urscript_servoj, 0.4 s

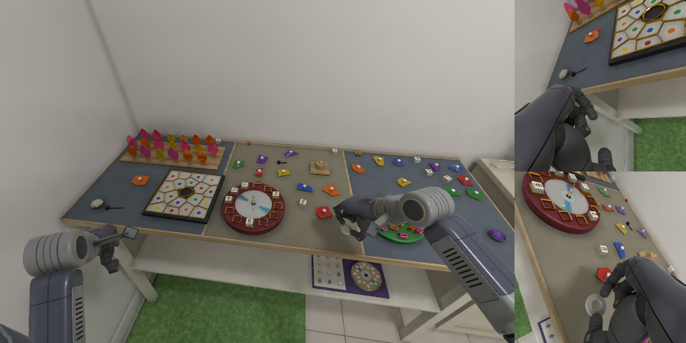R joints 53 53 -75 91 59 -65 -10, 538 -176 857, 1 1 -100, 79 61 2, 14, tips 18 26 107, 18 65 108, 7 45 62, -10 43 56, -22 42 51. L joints 101 15 -69 116 13 -84 6, 385 415 838, 0 0 -100, -87 -50 0, 25, tips 16 -19 106, 16 -75 107, 6 -44 74, -10 -40 66, -21 -39 60. Torso joints 543. Base. Camera 116 12 1416, 74 11 -67, 14 -99 0
servoj([0.9323, 0.9336, -1.3089, 1.5933, 1.0340, -1.1404, -0.1739]) # right
rq_move(217) # right
set_thumb([0.018, 0.026, 0.107]) # right
set_index([0.018, 0.065, 0.108]) # right
set_middle([0.007, 0.045, 0.062]) # right
set_ring([-0.010, 0.043, 0.056]) # right
set_little([-0.022, 0.042, 0.051]) # right
servoj([1.7583, 0.2660, -1.2070, 2.0291, 0.2229, -1.4660, 0.0981]) # left
rq_move(188) # left
set_thumb([0.016, -0.019, 0.106]) # left
set_index([0.016, -0.075, 0.107]) # left
set_middle([0.006, -0.044, 0.074]) # left
set_ring([-0.010, -0.040, 0.066]) # left
set_little([-0.021, -0.039, 0.060]) # left
set_torso([0.543])
set_base([0.000, 0.000, 0.0000])

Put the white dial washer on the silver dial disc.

servoj([0.5711, 0.9841, -1.2609, 1.4471, 0.8577, -1.0966, 0.1365]) # right
rq_move(255) # right
set_thumb([0.018, 0.029, 0.105]) # right
set_index([0.019, 0.060, 0.106]) # right
set_middle([0.007, 0.045, 0.063]) # right
set_ring([-0.011, 0.044, 0.055]) # right
servoj([1.7583, 0.2665, -1.2068, 2.0291, 0.2238, -1.4669, 0.0982]) # left
rq_move(187) # left
set_thumb([0.016, -0.018, 0.107]) # left
set_middle([0.006, -0.044, 0.075]) # left
set_ring([-0.010, -0.040, 0.067]) # left
